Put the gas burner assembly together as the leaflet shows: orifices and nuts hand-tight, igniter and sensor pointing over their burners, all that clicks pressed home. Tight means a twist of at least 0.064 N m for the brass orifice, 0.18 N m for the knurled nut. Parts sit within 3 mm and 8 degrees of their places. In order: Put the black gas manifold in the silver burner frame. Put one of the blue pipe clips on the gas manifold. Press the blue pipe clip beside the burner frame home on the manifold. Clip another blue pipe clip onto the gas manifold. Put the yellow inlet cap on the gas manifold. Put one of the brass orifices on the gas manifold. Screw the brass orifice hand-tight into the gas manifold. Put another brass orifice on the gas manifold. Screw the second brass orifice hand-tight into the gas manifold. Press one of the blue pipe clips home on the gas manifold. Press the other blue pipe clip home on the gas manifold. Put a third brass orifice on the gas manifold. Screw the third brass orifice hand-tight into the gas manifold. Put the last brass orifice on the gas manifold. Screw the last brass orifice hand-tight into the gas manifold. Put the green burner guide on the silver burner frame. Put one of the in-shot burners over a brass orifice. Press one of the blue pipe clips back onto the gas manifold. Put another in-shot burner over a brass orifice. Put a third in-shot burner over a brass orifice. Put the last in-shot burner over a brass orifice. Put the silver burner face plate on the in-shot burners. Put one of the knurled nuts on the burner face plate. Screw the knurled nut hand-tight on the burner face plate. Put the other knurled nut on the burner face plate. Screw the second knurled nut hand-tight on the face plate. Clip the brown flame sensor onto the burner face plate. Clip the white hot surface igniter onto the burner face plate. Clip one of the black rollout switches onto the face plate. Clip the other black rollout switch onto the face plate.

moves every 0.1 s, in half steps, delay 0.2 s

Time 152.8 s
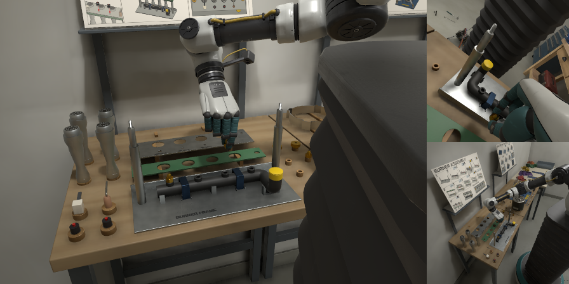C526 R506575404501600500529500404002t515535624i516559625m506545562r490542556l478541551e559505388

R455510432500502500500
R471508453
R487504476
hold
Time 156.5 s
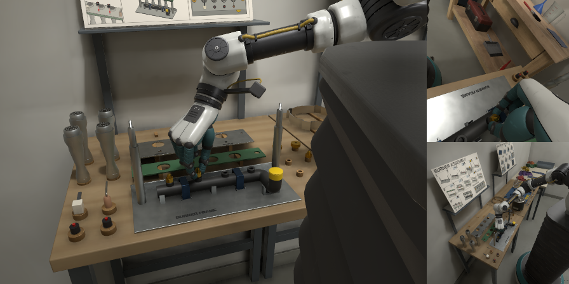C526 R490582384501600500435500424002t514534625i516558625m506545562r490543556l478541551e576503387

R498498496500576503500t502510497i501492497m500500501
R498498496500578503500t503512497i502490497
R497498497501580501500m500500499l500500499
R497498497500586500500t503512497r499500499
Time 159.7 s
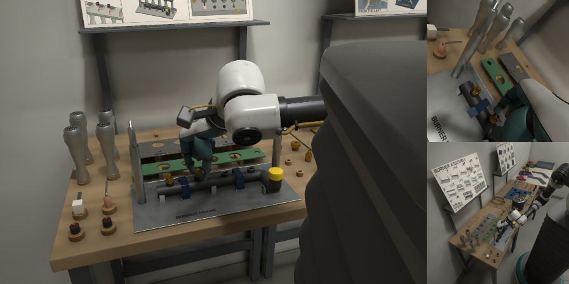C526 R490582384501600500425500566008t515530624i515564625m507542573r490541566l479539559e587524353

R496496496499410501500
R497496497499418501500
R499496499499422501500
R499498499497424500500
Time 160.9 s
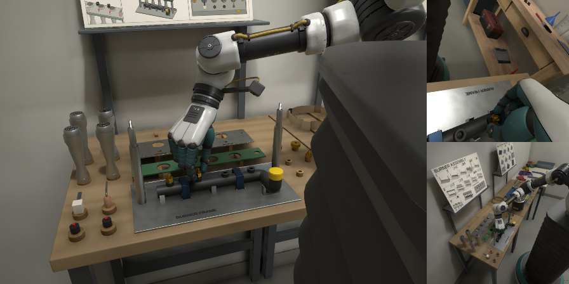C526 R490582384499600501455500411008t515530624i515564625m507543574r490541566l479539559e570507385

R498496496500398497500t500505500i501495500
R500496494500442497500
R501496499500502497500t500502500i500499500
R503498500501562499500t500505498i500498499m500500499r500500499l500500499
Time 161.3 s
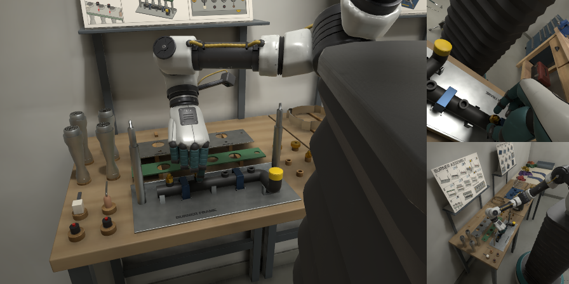C526 R490582384499600500528500404007t515530625i515563625m507543574r490541566l479539559e550518374

R503498500500602500500t501509496i501494497m500500497r500500497l500500497
R503498497500618500500t501511497i501491497l501500497
R501496496497618500500t502510497i501492497m500500497r500500497
R501496496499612501500m500500497r500500497l501501498
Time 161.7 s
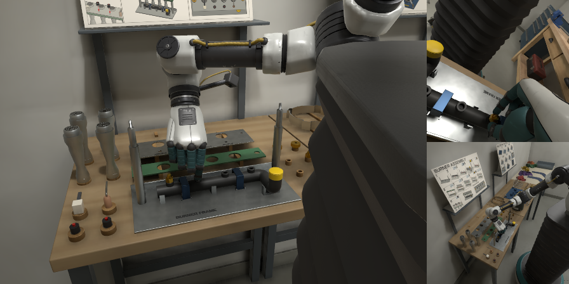C526 R490582384500600501512501401004t514532624i516560625m507543574r490541565l479539559e557515378

R501496496499606501500t503510497m500500497l500500498
R501496496500596500500m500500497r500500497l500500498
R501496496499586501500t504509498m500500497l500500498
R500496494500580503500m500500497r500501497l500501498
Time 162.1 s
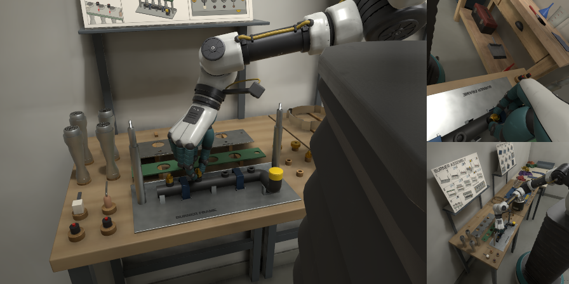C526 R490582384500600501440501420003t513534624i516560624m507544569r490541561l479540555e575504386

R500496494500578503500
R500496494499578501500i501491497m500500497r500501498l500501498
R498496496500578500500
R498496496501582501500
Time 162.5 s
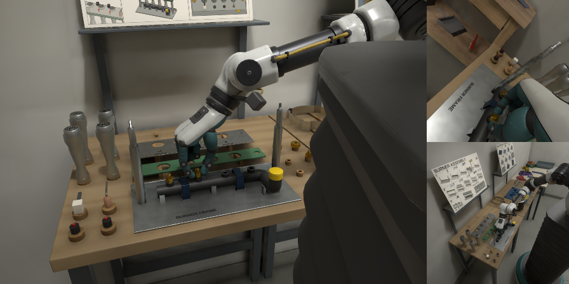C526 R490582385500600500404500471002t514534624i516560624m507544565r490541558l478540553e586503383

R498496496501592501500i502490497m500501499r500501499l500501499
R497496497501602501500
R497496497501614499500
R497496497501620499500
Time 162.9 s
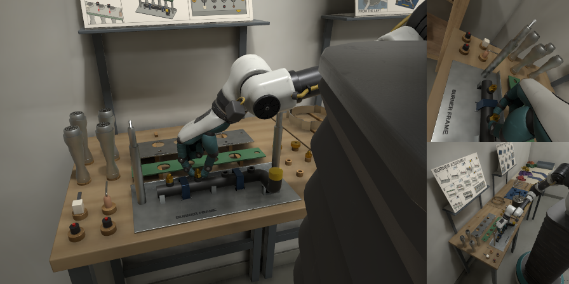C526 R490582384500600499403500525002t515535624i516560625m507544563r490542557l478541551e591514368

R497496497501624499500
R497498497501624499500
R499498499501626499500
R499496499501626499500
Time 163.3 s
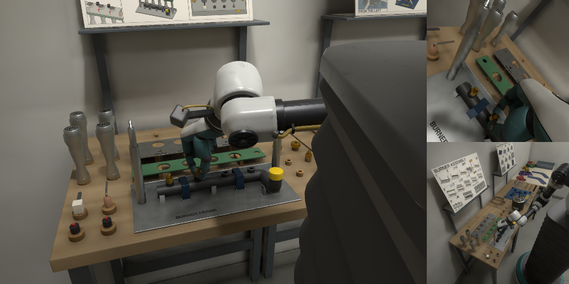C526 R490582384500600499440501580002t516535624i516560625m507545563r490542556l478542551e582529345

R499496499501626499500
R499496499501614499500t500507498i500494498r500501500
R499496499501574499500t500502500i500498500r500501500
Rt500499500i500501500r500499500
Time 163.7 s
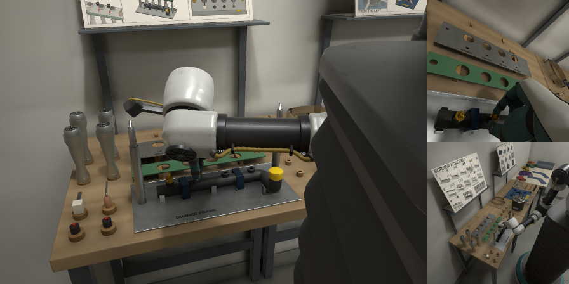C526 R490582384499600499527501596003t516534624i516559625m507545563r490542556l478542551e561535335

R500496497t501498500i500502500r500499500
hold
R500496497i500501500
hold
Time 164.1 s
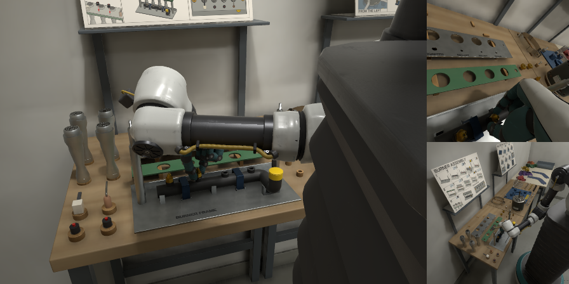C526 R490582384499600500556500583005t515532624i516560625m507545563r490542556l478542551e552535336

R499496499500498500500i500499500
R499496499500470500500
R500498500500426500500
R501498499500392500500
R501496499501378501500t500499500m500500502r500499502l500499501
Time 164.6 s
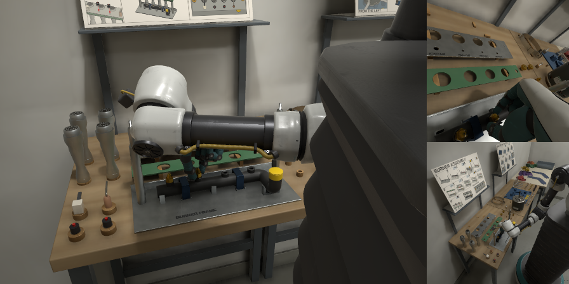C526 R490582384500600500551500586006t516532624i516561625m507545563r490542556l478542551e553535336

R500496497501378501500i500501500m500499505r500499504l500499503
R499496499501378501500m500500504
R497496497501376501500i500501500m499501503r500500503
R497496497499374501500t499499500m500499503l501500502
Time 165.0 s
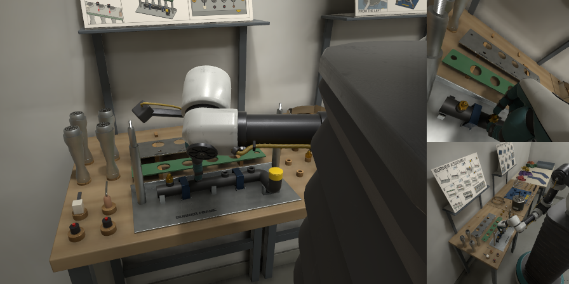C526 R490582385500600500479500598007t516531624i516562625m507544565r490541558l478541552e573533339

R497498494499380501500i499501500m500498504r500500503l500500503
R498496496499388501500m500499504r500500503l501499504
R498496496499398501500l501498503
R497496497499408501500m500500502r500500502l501499503
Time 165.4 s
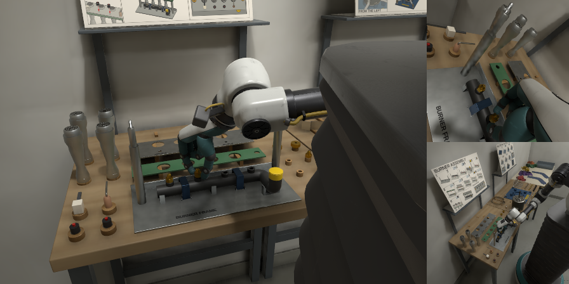C526 R490582384501600500414500551007t515530624i516563625m507543570r490541562l478541555e589521359

R497496497499418501500m500500502r500500502
R497498497497422500500
R499498499499422499500m499501502r500499501
R497496500499424499500
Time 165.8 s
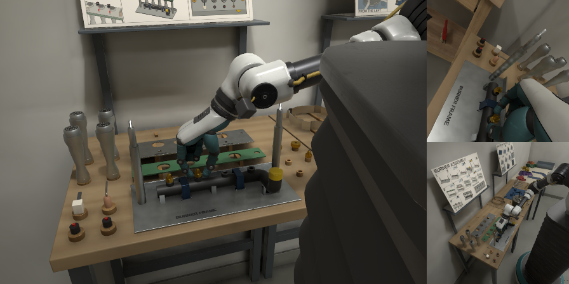C526 R490582384500600501400500491008t515530624i515563625m507543573r490541565l479539559e589507377

R499496499499422499500
R497494497497416500500
R498494496497406500500
R498494496497396500500
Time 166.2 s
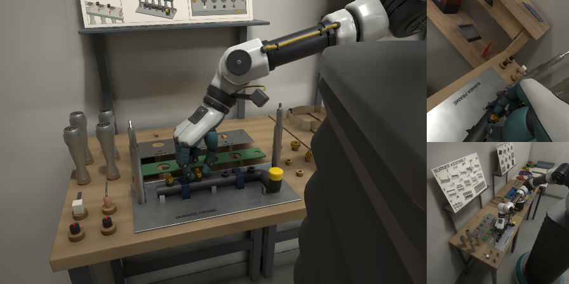C526 R490582384500600501418501443008t515530624i515563625m506544574r490540566l479539559e580501386

R498496496499388499500
R498496496499382499500
R498496496500378497500
R500494494500394497500t500505500i500497500
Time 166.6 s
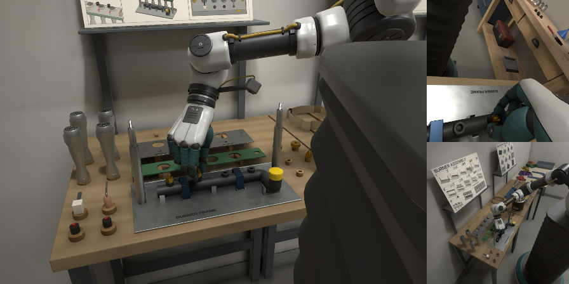C526 R490582384499600501470500405008t515530624i515563625m506544574r490540566l479539559e566510383

R500494494500438497500
R501496499500496497500t500499500i501496500
R501500499500558497500t500503499i500499500
R503500500501598499500t501508498i501496499m500500498r500501498l500500499
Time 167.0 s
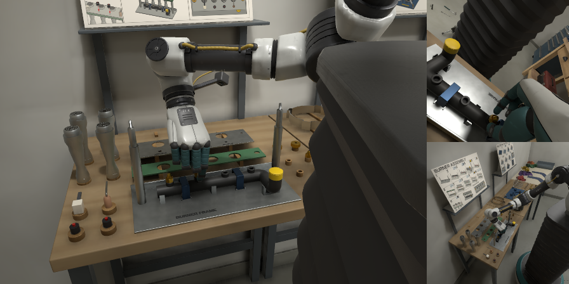C526 R490582384499600500533500405007t515531625i515562625m506544574r490540566l479539559e549519373

R503498500500616500500t501512497i501492497m500500497r500500497l500500497
R501496496499618501500m500500497
R498494496499614501500t501510497i501491497m500500497r500500497l501500497
R498496496499608501500m500500497r500500497
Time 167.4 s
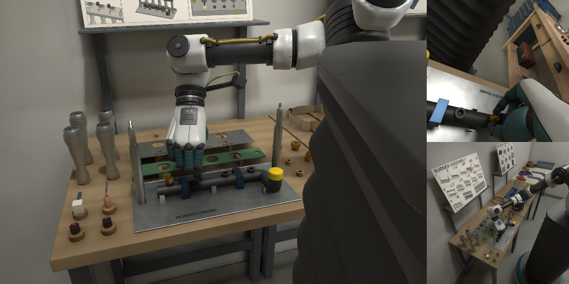C526 R490583384500600501484501401003t515534624i516559625m506544573r490540564l479539558e561513381

R499496499499598501500t503510497m500500497l501501498
R500496497500586503500m500500497r500500497l500500498
R497496497501580501500m500500497l500500498
R498496496501578501500
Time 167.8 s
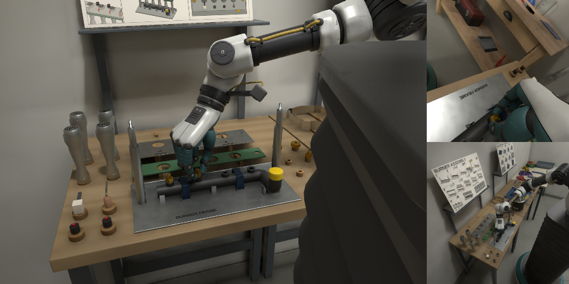C526 R490583384501600500423501436002t513535624i516559625m506544569r491540561l479540555e578502387

R497494497500578503500m500500497r499501498l500501498
R497494497500576503500
R497496497500582500500t503509497m500500497
R497496497500592500500m500501498r500501499l500501499
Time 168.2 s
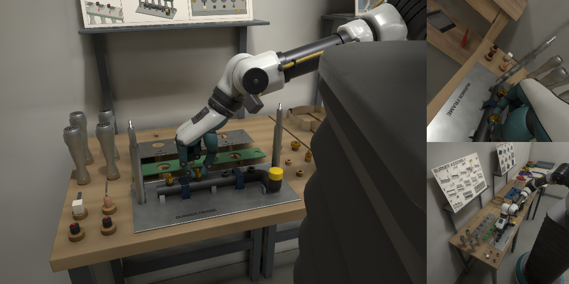C526 R490582384500600500401500483002t514535624i516559625m506544566r490540558l479540553e588505380

R499496499503600500500
R499496499503610500500
R499496499501618499500t503509498r500502499
R499496499501624499500
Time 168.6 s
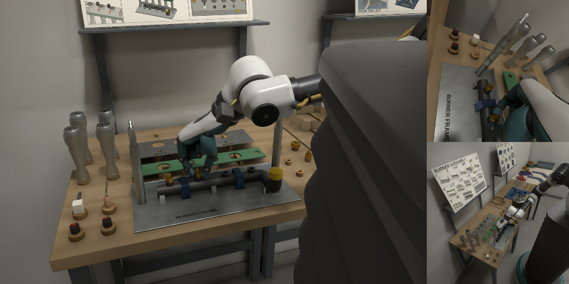C526 R490582384500600499405500532002t514535624i516559625m506545563r490541557l478541551e590518363

R499496499501626499500
R500496497501626499500
R501496499501624499500
R501496499501626499500
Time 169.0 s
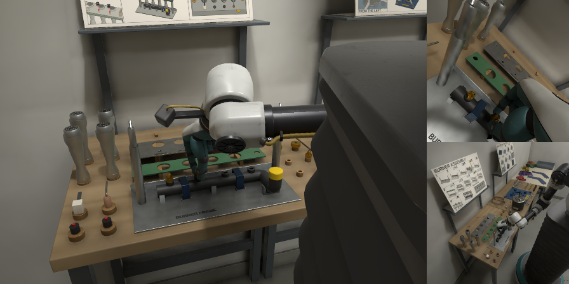C526 R490582384500600499465501594002t515535624i516559625m506545563r490543556l478542551e577531341

R501496499501618499500t501507498i501493498
R500496497500576497500t500503499i500498499
Rt500499500i500502500
R501494499t501498500i500503500
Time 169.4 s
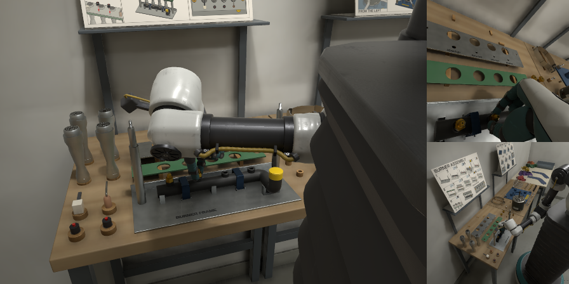C526 R490582384499600499536501593002t515534624i516559625m506545563r490543556l478542551e556535336

Rt501498500
Rt500499500i500501500
Ri500499500
hold
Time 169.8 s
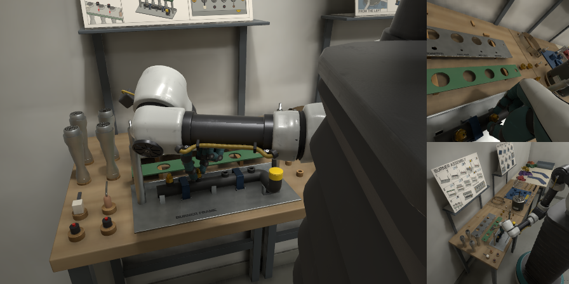C526 R490582384500600499556501583006t515532624i516561625m506545563r490543556l478542551e552535336

Rt500499500i499500500m500500502r500499502l500499501
R499498499501492499500i500501500m500498506r500497503l501497503
R499498499501454501500t500499500i500502501m500499504r500499505l500498505
R499498499501412501500t500499500m500498505r500499504
R501498499500384500500m500498504l500500502
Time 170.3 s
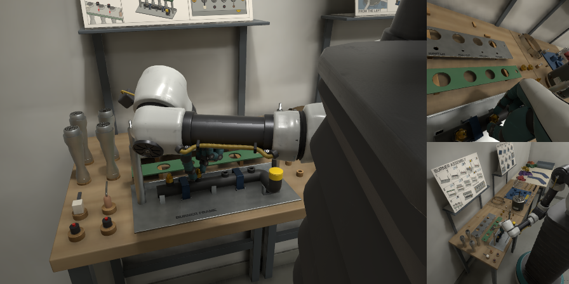C526 R490582385500600500553500585007t515531624i516563625m506544567r490541558l479539553e552535336

R501496499501376501500i499500500m500499504r500500502l501500502
R500496497501376501500r500500502
R497496497501376501500m500501502r500500502
R497496497500376500500r500500502l500500502
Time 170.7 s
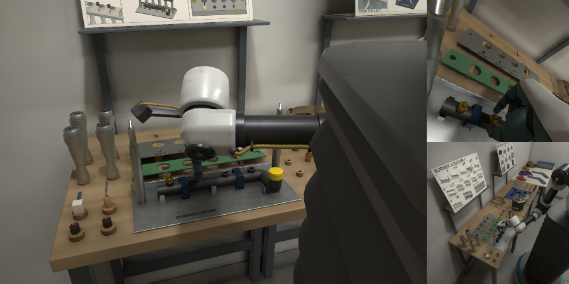C526 R490582385500600500481500598007t515530624i515564626m506542571r490541562l479539557e570534337

R497496497499376501500m500501502r500500502
R497496494499384501500l500500502
R497496494499390501500r500499501
R498496496499402501500r500499501
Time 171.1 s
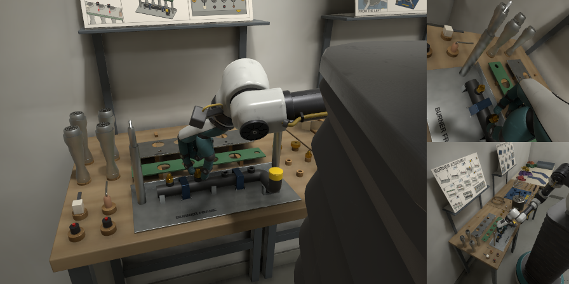C526 R490582385501600500421501561008t515530624i515564626m506543573r490541565l479539559e587523355

R497496497499412501500
R499496499499420501500
R499496499499422501500
R499496499497424500500
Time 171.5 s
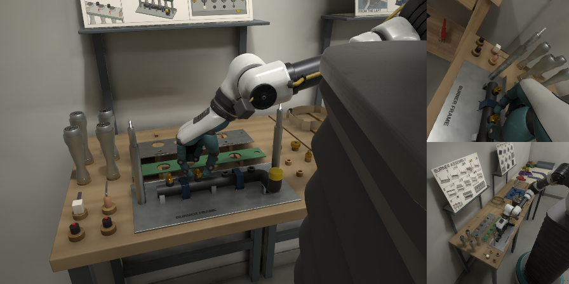C526 R490582384501600501400501492008t515530624i515564626m506543574r490540566l479539560e589509375

R497498497499422499500
R497496497499420499500
R498494496499410501500
R498494496497402500500
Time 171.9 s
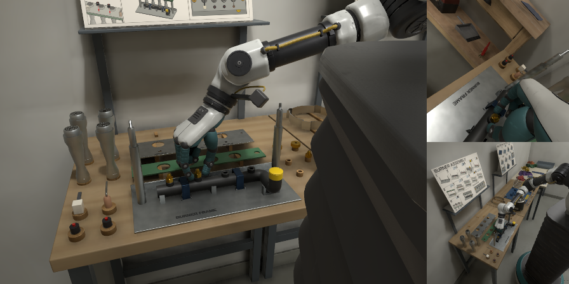C526 R490583384500600501417501444008t515530624i515564626m506543574r490540566l479539560e582502386

R498494496497392500500
R498496496499386499500
R498496496499380499500
R500496494500380497500t500502500i501496500
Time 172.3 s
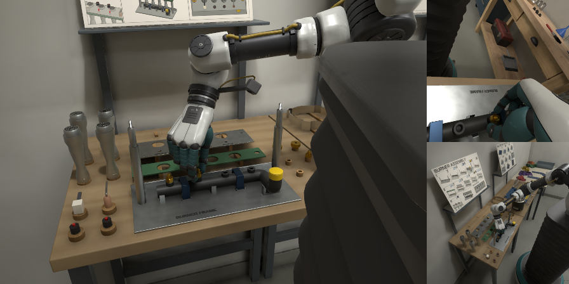C526 R490582384499600500469500405008t515530624i515564626m506543574r490540566l479539560e569508384

R500494494500410497500t500503499i501496499
Rt500501500i500497500
R501498499501522499500t500502499i500497499
R501500499500578500500t500506498i501494498m500500499r500501499l500500498
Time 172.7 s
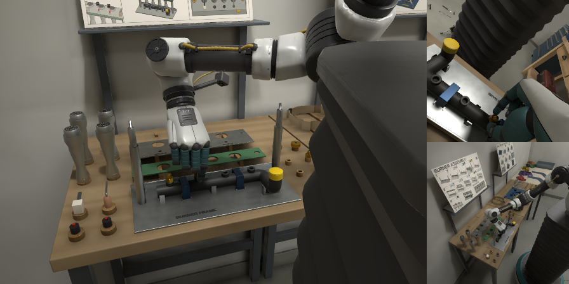C526 R490582384499600500535500406005t515531624i516560625m506543574r490540566l479539560e549519374

R503498500500610500500t501511497i502490497m500500497r500500497l501500497
R501496499499620499500i501491497
R500496497499616501500i501491497m500500497r500500497l501501497
R500496497499610501500t503509498m500500497r500500497
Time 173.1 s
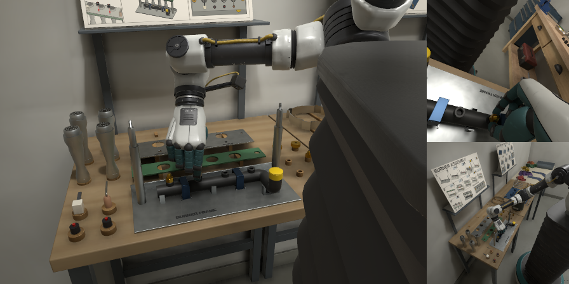C526 R490583384500600501496501400003t514533623i516558625m506543573r490540565l479539558e558514379

R500496497499604501500i502490497m500500497r500500497l500500498
R500498497499592501500m500500497r500500497l500500498
R501498496499584501500
R501498496501578501500m500500497r500501497l500501498
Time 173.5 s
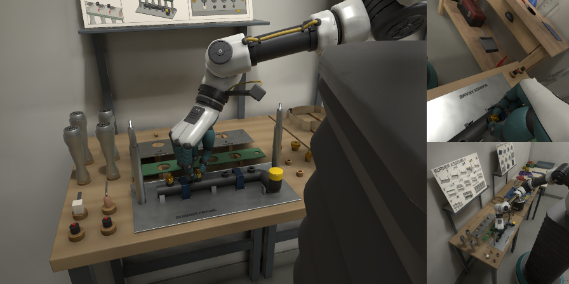C526 R490583384501600500424501435002t514534624i516558625m507543568r491540560l479540555e576503386

R500496494501578501500
R500496494501578501500m500500497r499501498l500501498
R500496494499578501500
R498498496499586501500
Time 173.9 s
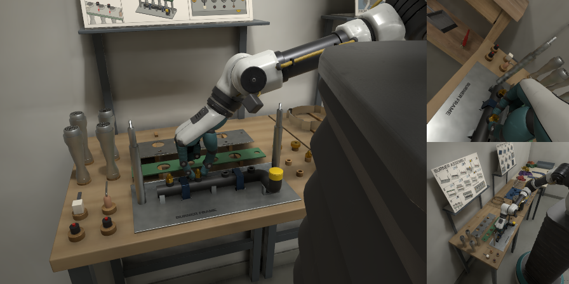C526 R490582385500600500402501481002t514534624i517558625m507544565r491541557l479541552e586504382

R498498496500596500500t504509497m500501499r500502499l500501499
R498498496503606500500
R500498497503614500500
R500498497500620500500
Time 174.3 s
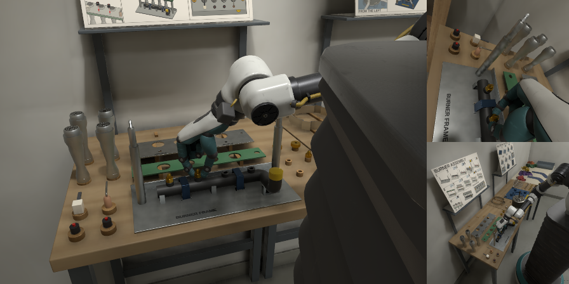C526 R490582385500600499408501539002t514534624i516559625m507544563r490542556l478542551e590515366

R497498497500624500500
R497498497501626499500
R497496497501626499500
R497498497501624499500
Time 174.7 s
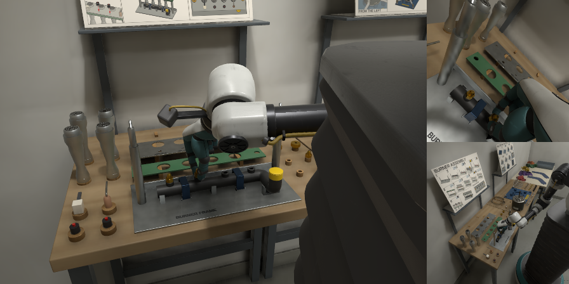C526 R490583385499600499463501593002t516534624i517558625m507545563r490543556l478542551e581530344

R497498497501624499500
R497496497501604499500t501505499i500495498
R497494497500560497500t500501500i500499500
R499496499499520499500t500498500i500502500
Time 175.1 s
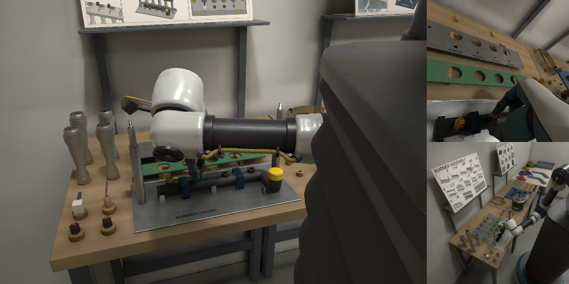C526 R491583385499600500533501594003t516534624i517558625m507545563r490543556l478542551e559535335

Ri500502500
Rt501498500
hold
hold
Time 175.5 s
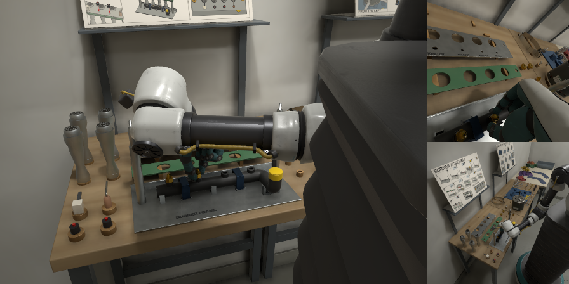C526 R490582385500600499556501583006t515531624i516560625m507545563r490543556l478542551e552535336

R499498499500458500500i500502500m500501503r500500503l500498504
R499498499500414500500i499502500m500499504r500499504l500499503
R501496499501388501500t499500500i499502500m500499508r500498507l501498506
R501494499501384501500m500500505r500499504l500499503
